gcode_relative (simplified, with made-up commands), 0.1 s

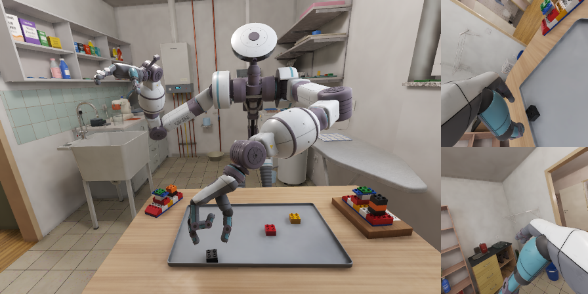R 568 -548 495, 82 20 -54, 45 -80 39, 119, tips 21 -14 152, 30 130 154, 6 130 155. L 916 -153 81, 48 5 -88, -18 98 -4, 36, tips 21 -19 153, 22 -97 154, 8 -54 93. Camera 1380 -53 482, -95 -12 -29, -11 99 -5

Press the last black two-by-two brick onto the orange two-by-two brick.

T2 G91 G1 X0.0 Y-0.4 Z-0.4 A0.0 B0.0 C0.0 S36.7
